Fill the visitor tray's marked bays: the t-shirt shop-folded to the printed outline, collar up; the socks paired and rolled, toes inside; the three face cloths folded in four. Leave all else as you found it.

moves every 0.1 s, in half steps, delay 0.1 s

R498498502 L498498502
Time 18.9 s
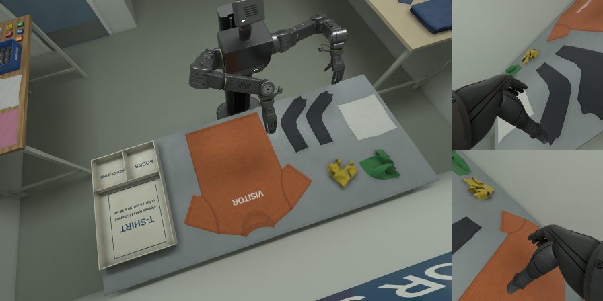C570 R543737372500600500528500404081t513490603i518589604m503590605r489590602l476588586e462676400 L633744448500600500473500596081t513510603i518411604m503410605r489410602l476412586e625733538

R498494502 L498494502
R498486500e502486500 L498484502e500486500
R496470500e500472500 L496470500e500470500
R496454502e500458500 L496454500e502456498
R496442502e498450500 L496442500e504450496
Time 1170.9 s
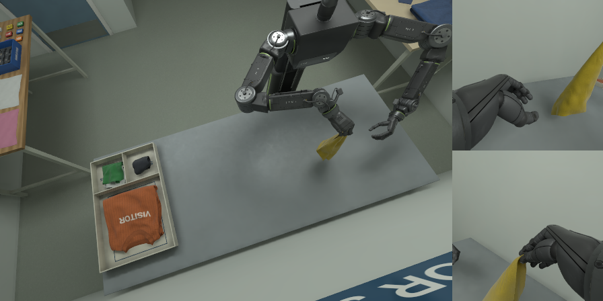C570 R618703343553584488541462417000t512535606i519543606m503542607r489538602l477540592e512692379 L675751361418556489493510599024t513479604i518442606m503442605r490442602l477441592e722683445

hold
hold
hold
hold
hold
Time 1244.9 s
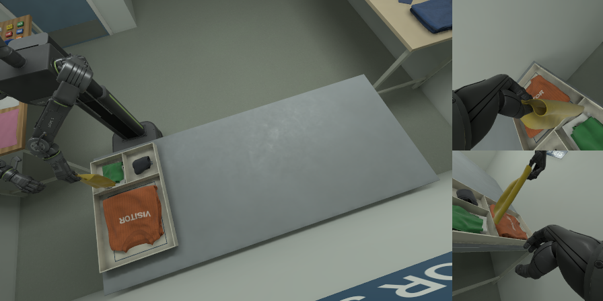C570 R243750298533593482582462456034t512516605i518563605m503563605r489563602l477565592e157675345 L315715301506600506481495598000t509464604i519457606m503449606r490443602l477436592e352644379

hold
hold
hold
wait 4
L501504510500498500500
L502512518500494500500e510512499
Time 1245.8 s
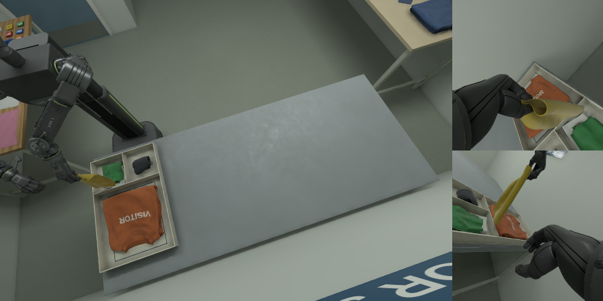C570 R243750298533593482582462456034t512516605i518563605m503563605r489563602l477565592e157675345 L315715301506600506481495598000t509464604i519457606m503449606r490443602l477436592e352644379

L501522528500492500500e518522498
L501530532500488500500e524534496
L501538532500488500500e521538492
L501546528502488500500e513534489
L499550526502490500500
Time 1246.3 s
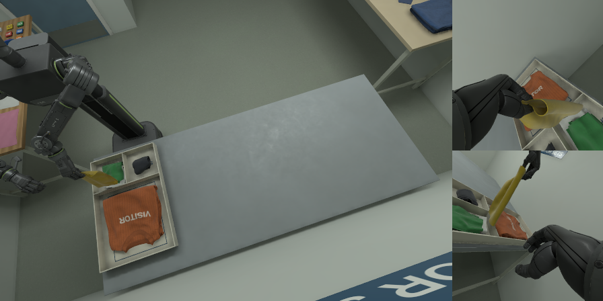C570 R243750298533593482582462456034t512516605i518563605m503563605r489563602l477565592e157675345 L315720306506600506475495597000t509464604i519457606m503449606r490443602l477436592e356649379

L497550526500492500500
L493544535500494500500e509528493
L490540543e518534496
L487534548500500500500e516532498
L485534550e510522497
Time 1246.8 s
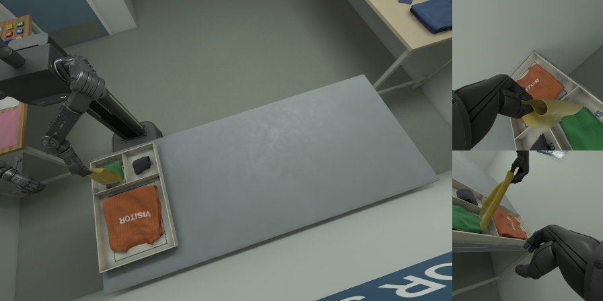C570 R243750297533593482582462456034t512516605i518563605m503563605r489563602l477565592e157675345 L314730312505600507469495595000t509464604i519457606m503449606r490443602l477436592e358655378

L485534548502502498500
L485536548502502498500
L484536546502504498500
L484538544
L486540544502504498500
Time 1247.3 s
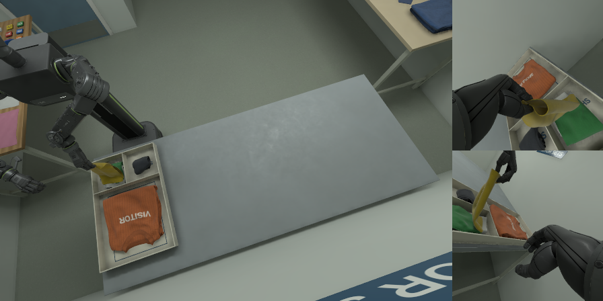C570 R243750298533593482582462456034t512516605i518563605m503563605r489563602l477565592e157675345 L311739323507599507471495595000t509463604i519457606m503449606r490443602l477436592e359659377

L486542542
L486542542500504498500
L486544540500504498500e490522483
L488544537500504498500
L487546535502504498500
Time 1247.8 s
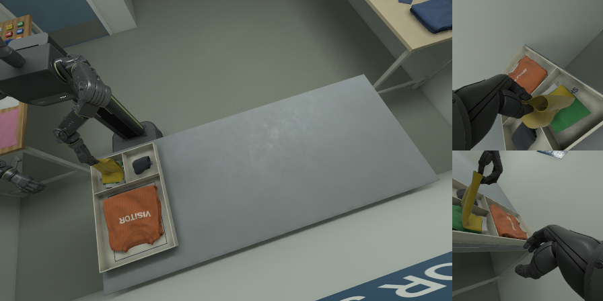C570 R243750298533593482582462456034t512516605i518563605m503563605r489563602l477565592e157675345 L307748331508599508473495596000t509463604i519457606m503449606r490443602l477436592e359664374

L487546535502504498500e482520478
L489548533504504498500e476520476
L491546529504504498500
L490544525502504498500
L492536521502504498500
